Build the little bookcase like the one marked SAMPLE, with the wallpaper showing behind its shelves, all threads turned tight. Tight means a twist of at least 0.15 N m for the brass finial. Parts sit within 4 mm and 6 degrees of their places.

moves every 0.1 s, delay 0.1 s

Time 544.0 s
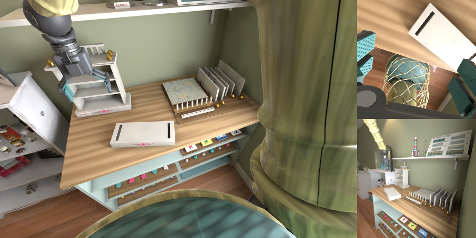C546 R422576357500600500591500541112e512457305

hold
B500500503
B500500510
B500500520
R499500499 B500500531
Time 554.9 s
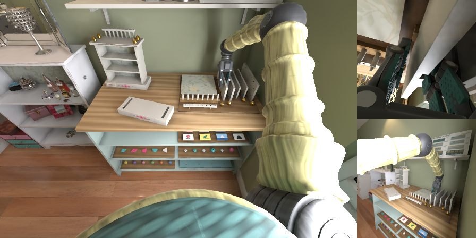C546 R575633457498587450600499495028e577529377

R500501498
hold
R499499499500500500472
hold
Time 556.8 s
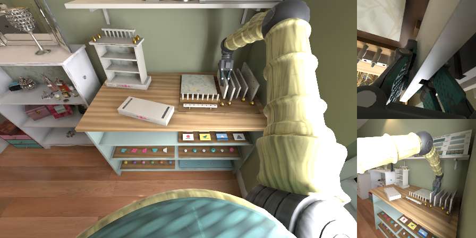C546 R575630456498587450600500495012e578527376

R499473500e504489494
R500481500
R500490499
hold
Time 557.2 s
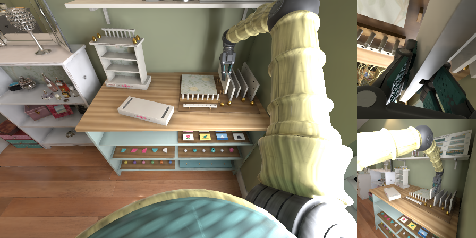C546 R575619456498587450600499495012e579522374

hold
R500499500
hold
Re509503499
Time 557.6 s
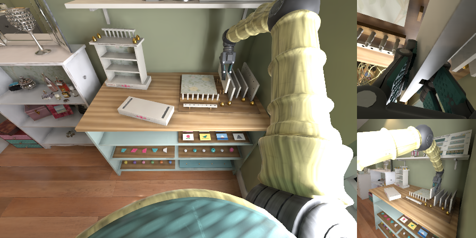C546 R575619456498587450600499495012e579522374

Re517506498
Re520508498
Re520510498
Re520511498
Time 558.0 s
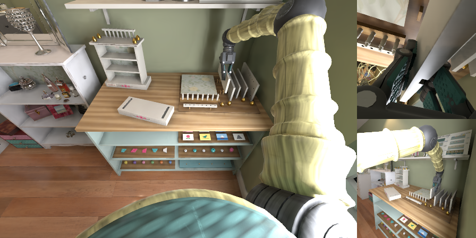C546 R575619456498587450600499495012e584524373

R498496498501500499500e515505497
R496492494501499496500e506493495
R493490488502499492500
R488490480504498487500
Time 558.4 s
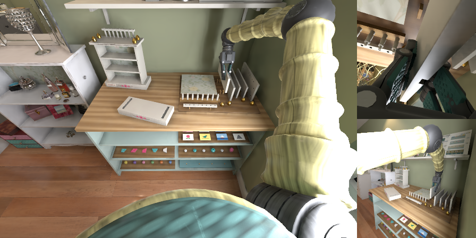C546 R574618454502587451600495496012e590526371

R485491475505498484500
R482491474507498482500
R481493475508498482500
R482494476509497483500
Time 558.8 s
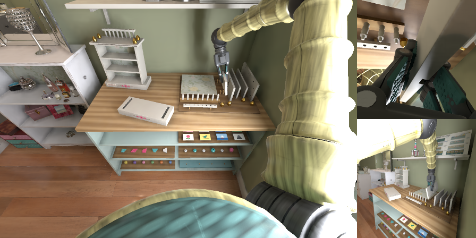C546 R568615444525588459596471497012e585511366

R481495477510497484500e470467486
R479494477511498484500e467469485
R476494477512498485500
R475494478513497486500
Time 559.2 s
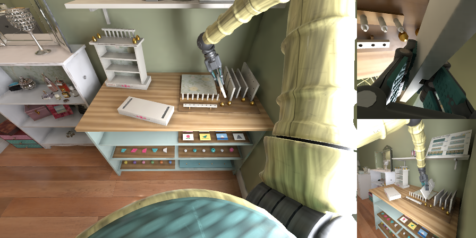C546 R560613434547584473586450494012e571495360

R476494479514497487500
R475494480515497488500e453476483
R474495480515497489500e451480483
R472496481515497490500e447482481
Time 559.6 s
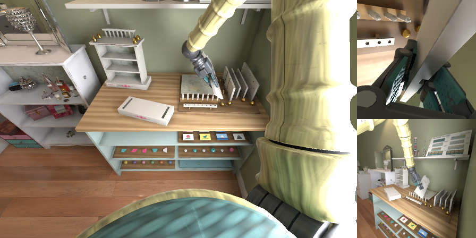C546 R549611426564577493575436486012e551484353

R471496481516497491500e444485479
R470496482517496492500e443488477
R469496483517496493500e442492475
R467497484518496494500e441495473
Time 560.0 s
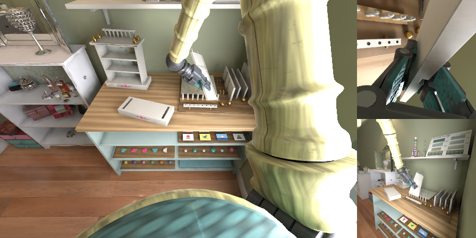C546 R538610419573567512568431474012e527477343

R465497484518495495500e448497474
R463497485518494497500e454499475
R463497487518494499500e453501473
R461498488518493500500e453504472
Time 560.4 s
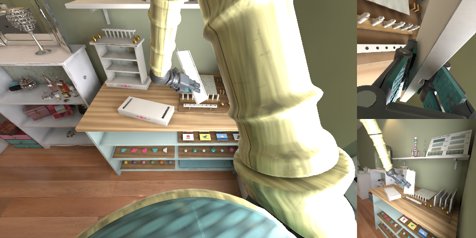C546 R521609412575554538566436460012e504475332

R458499489517493502500e472503482
R457500490516493504500e494502497
R457500493516492506500e495502498
R455501494516491508500e497503502
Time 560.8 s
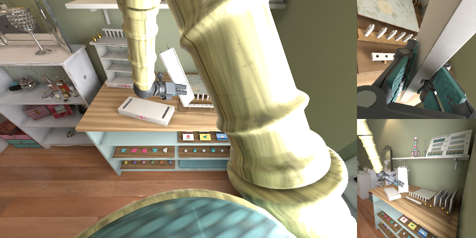C546 R503608407568544558573450452012e491476325

R451501495514491510500e497503502
R452502498512492513500e505504510
R454502500511492514500e505504510
R455503502509492515500e499504504
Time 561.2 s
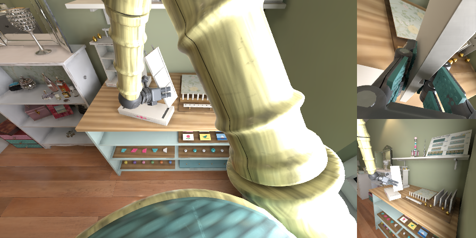C546 R484609406555540573583470454012e490478326

R454503502508492516500e495504501
R455503503506492517500
R456505505504493518500e501505508
R455505508503494518500e514511525
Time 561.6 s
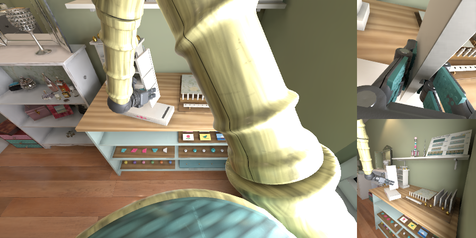C546 R462611407534542584593499463012e489480327

R452506510502495514500e511516529
R450507513501497508500e493520519
R448508513501498504500e479523510
R448509514e474526507
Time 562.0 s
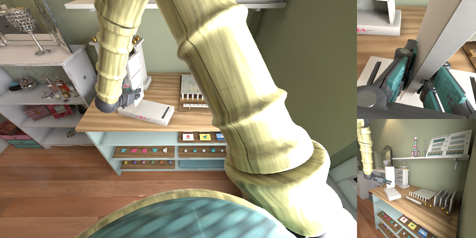C546 R441614411522544587593516468012e489486336

R456509515e480526510
R468507513e494524518
R482504508e504518520
R494501504
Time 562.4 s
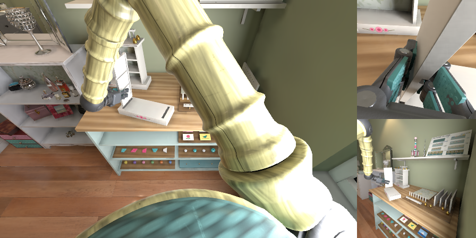C546 R424618416521544587593517469012e482497341

R499500502
hold
hold
hold
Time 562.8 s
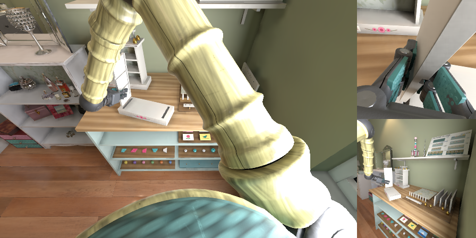C546 R423618417521544587594517469012e483499344

hold
R501498500
hold
R501499500
hold
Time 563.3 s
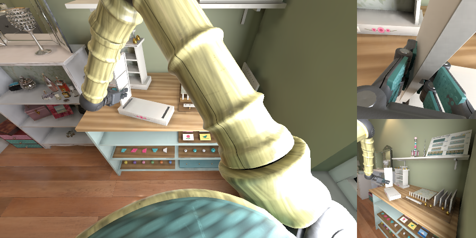C546 R423618417521544587594517469012e483499344

hold
R500503500
R500507500
R500508500
R500507499
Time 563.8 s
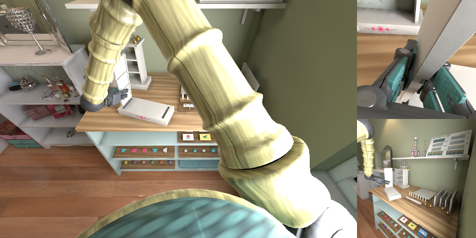C546 R423620417521544587593517469012e482500344

R500505499
R500504499
R501503498
R502502496
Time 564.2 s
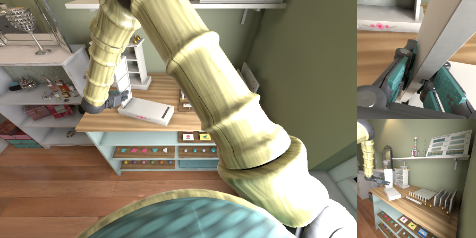C546 R423622417521544587594517469012e481501344

R502502495
R501503495500500498500
R497503497498500494500
R494504499496500490500
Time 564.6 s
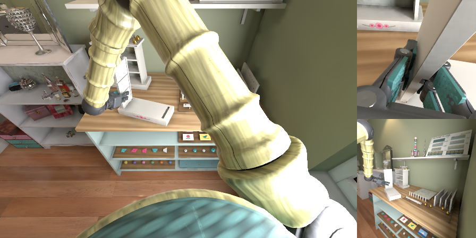C546 R423622416521543588593518469012e480501344

R493506501494500490500e496508504
R494508502493499492500
R496511502493499495500
R497508503495499498500
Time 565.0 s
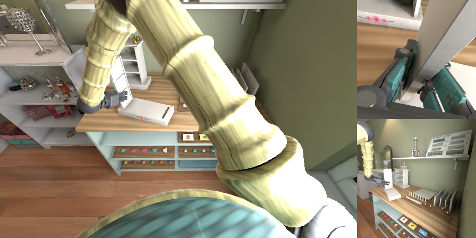C546 R421624417527546585595504468012e478504345

R499506502497500500500
R500508501
R499508501
R499505500
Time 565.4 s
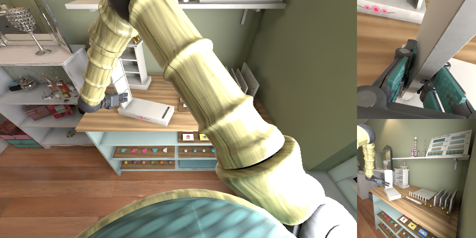C546 R421628418528550582595500468012e478507347

hold
R500501500
R500501500500500500500
hold
R500501500500500500518
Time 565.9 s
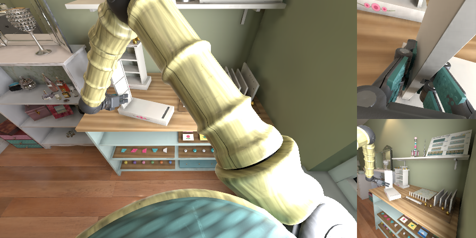C546 R421629418528550582595500468012e478508347

hold
hold
hold
R499499498
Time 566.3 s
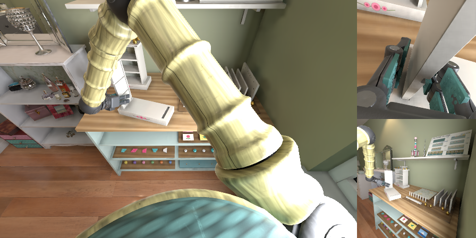C546 R421629418528550582595500468030e478508347

R496497489
R493494478e497493492
R490490469e496490488
R489490466500500500500e494489485
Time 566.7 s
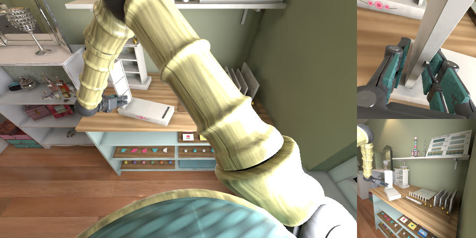C546 R418627412528550582595500468030e477506345

R491492471
R498494479499500500497
R510496482496499500497
R523496482493498500500e523482504
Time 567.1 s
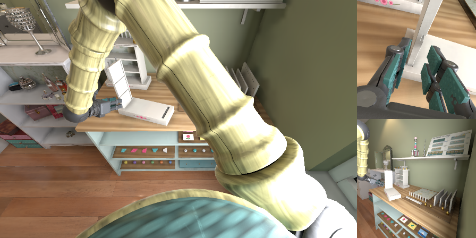C546 R416624400527551582595500469027e475502339

R537494483490498500500e539477510
R548494486488498500500e551474514
R554493495487498500500e560476517
R555494505486499500500e566480519
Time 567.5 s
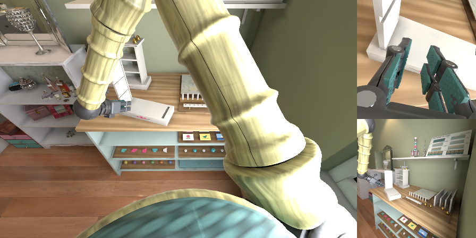C546 R433622393524562574596495473027e490492342

R554495514486499500500e570487521
R553494521486498501500
R551495524486498501500
R550495526486499500500e570501516
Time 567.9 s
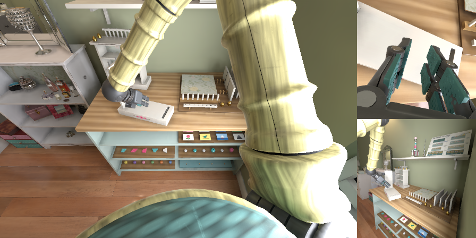C546 R456619400521577561597491477027e519485350

R549495527486499500500e571507516
R549496529486499501500e570510513
R548495529486499501500e566514510
R548495528486499501500e563517508
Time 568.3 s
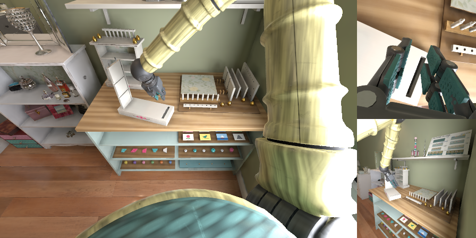C546 R478618412519588543597488481027e550488357

R546496528487499502500e559520507
R546496529487499502500e555523506
R547497529486499501500e550526505
R548497528486499501500e545526503
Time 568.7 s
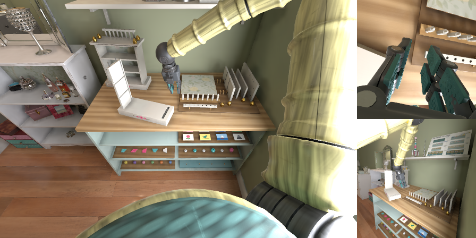C546 R498616424516596524598488485027e576496360

R548496528486500502500e540526503
R548496527486500503500e534526503
R548497527486499503500e528526504
R548498526485499503500e522526505
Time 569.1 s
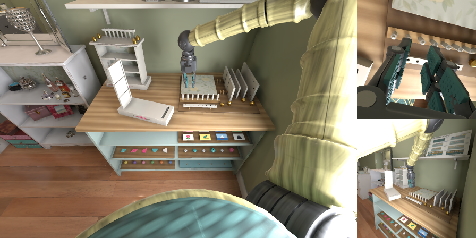C546 R517615434512599506599489488027e594508361

R548497526485499503500e516525506
R548498526486499503500e511525508
R548498525486499503500e506523509
R549499524485499503500e500523511
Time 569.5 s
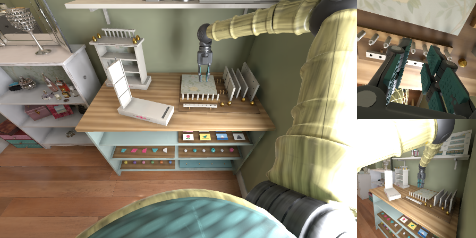C546 R538614446506598483599492492027e603519363

R550499523485499503500e495524513
R550500523486499503500e491526515
R550501522487499503500e487527517
R550502521488499503500e483529518
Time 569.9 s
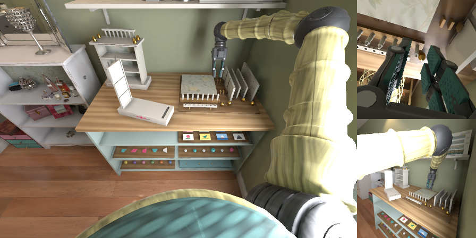C546 R563613457500591459600498495027e602530369

R547504518492499501500e485527516
R542506514496500500500
R532508508499500499500
R521509503
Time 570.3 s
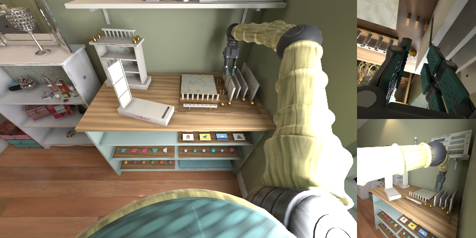C546 R583615464496586450600501495027e596542375

R509506500
hold
hold
hold
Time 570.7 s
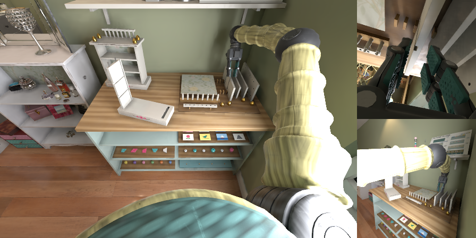C546 R587618465497586450600500495027e597544376

hold
hold
R499499499
R498499498
hold
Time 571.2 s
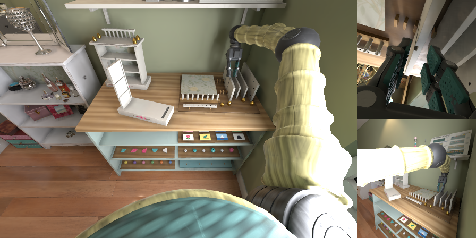C546 R587618465498587450600500495027e597544376

hold
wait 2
Re492493502
Re487488503
Re484486503
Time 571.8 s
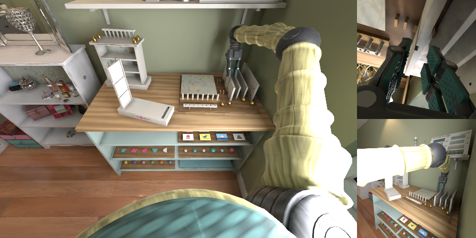C546 R587618464498586450600500495027e595543376

R499499499e485488503
Re485489503
Re484489503
Re482490503
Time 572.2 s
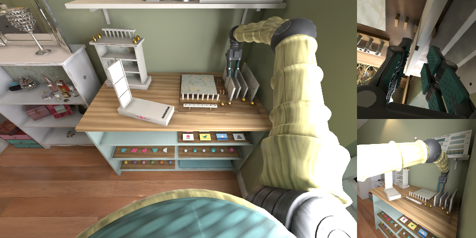C546 R587618465498587450600500495027e589537377

Re482491503
Re482492503
Re480493504
Re481495504
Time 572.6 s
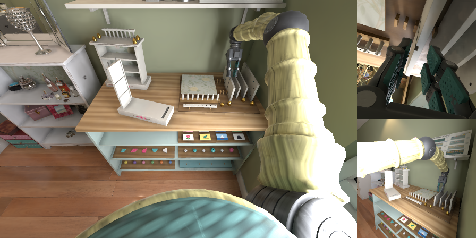C546 R587618465498587450600500495027e581534378

hold
hold
hold
hold
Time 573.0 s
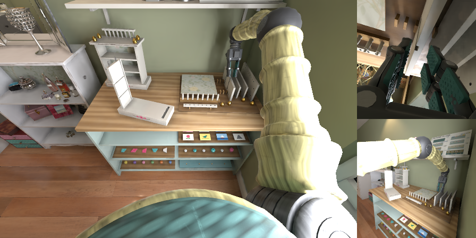C546 R587617465498587450600500496027e577532379

hold
R499508494
R499517489
R499522486499500500500
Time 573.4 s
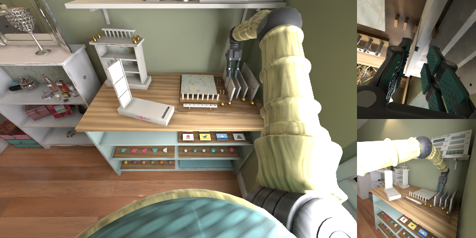C546 R587619464498587450600500496027e577532378

R499522486
R499521488
R499517489
R499513491
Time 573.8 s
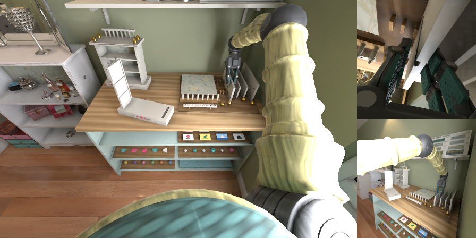C546 R587629458498586449600500496027e579530377

R499510493
R499506496
R500501498
hold
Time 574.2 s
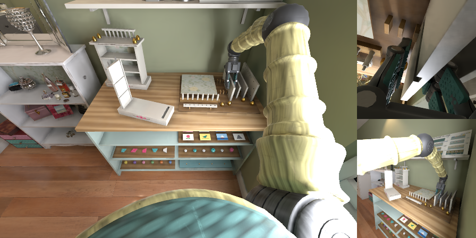C546 R587634455498586449600500496027e580530377

hold
R499499500500500500473
hold
hold
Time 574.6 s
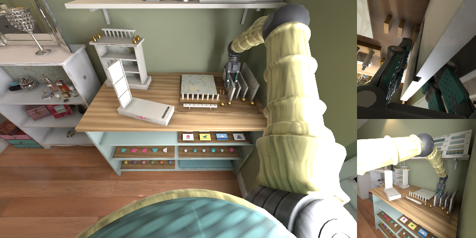C546 R587634455498586449600500495021e580530377

hold
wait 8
R499498499
R499490499
R500481499
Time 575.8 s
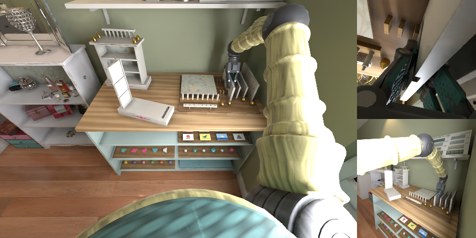C546 R587634455498586449600500495012e580530377

R500472500
R499469500
R499473500
R500482499
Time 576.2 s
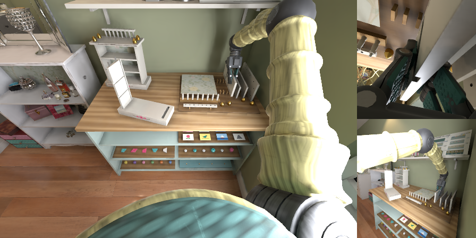C546 R587623455498586449600500495012e580524375

R500490499
hold
hold
R494496502
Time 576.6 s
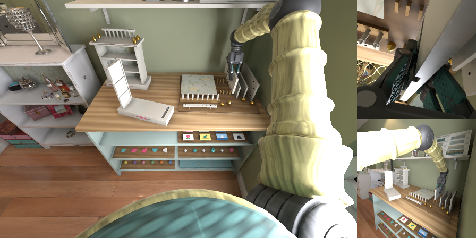C546 R587619455498586449600500495012e580522374

R488492504502500500500
R478492509505498502500
R470494512508497505500
R468497513512497507500
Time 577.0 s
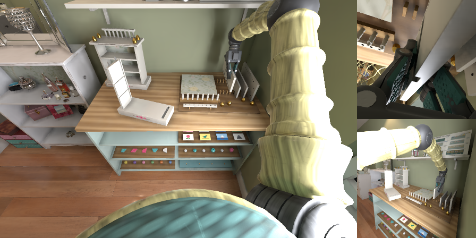C546 R582617458497588452600501497012e578521374

R469497513515496509500
R471496512516496510500
R471497512516496511500
R471498513517497511500
